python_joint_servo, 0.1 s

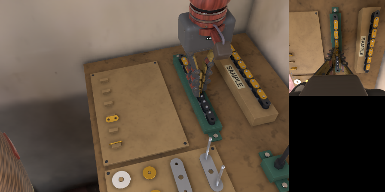R joints 14 30 35 86 0 29 -78, 591 -133 811, 1 0 -100, 90 -43 1, 7. Torso joints 246. Base. Camera 249 -407 1281, 37 53 -76, 78 -62 -6
arm.servo_j([0.236, 0.522, 0.606, 1.499, 0.007, 0.498, -1.368])
arm.gripper.move(0.007)
torso.move(0.246)
base.move(0.000, 0.000, 0.000)

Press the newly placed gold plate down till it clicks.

arm.servo_j([0.234, 0.537, 0.609, 1.492, 0.004, 0.500, -1.364])
arm.gripper.move(0.009)
torso.move(0.245)
